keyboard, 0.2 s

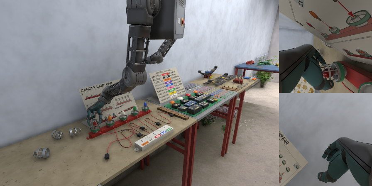R -50 261 1373, -56 82 12, -80 -58 17, 42, tips 15 18 124, 24 75 126, 6 75 125, -10 40 66. L -293 502 914, 15 71 -69, 98 -1 20, 29, tips 16 -16 124, 15 -76 126, 6 -45 63, -10 -43 56. Base. Camera 588, -1 32 95, 100 2 0

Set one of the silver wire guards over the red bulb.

R> x1 L> thumb -1 13 2 index -1 -13 2
